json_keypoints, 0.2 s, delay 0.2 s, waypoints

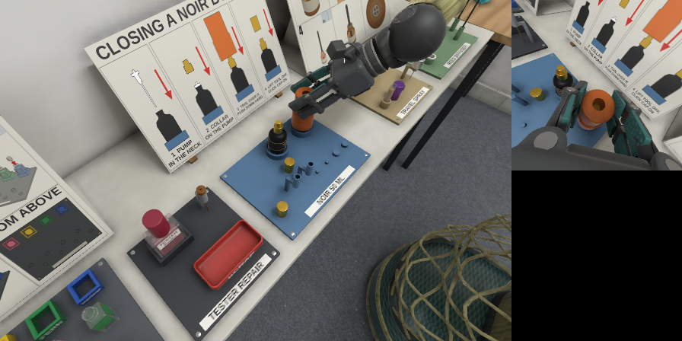R 694 131 95, 62 36 -69, 49 -87 -1, 43. Base. Camera 478 563 524, 35 -43 -83, -79 -62 -2
{"arm": {"points": [619.0, 87.9, 178.1, 678.4, 158.2, 95.0, 709.2, 103.8, 94.5]}, "base": [0.0, 0.0, 0.000]}

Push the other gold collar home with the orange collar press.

{"arm": {"points": [619.1, 88.0, 178.3, 680.8, 154.0, 95.0, 706.8, 108.0, 94.6]}, "base": [0.0, 0.0, 0.001]}
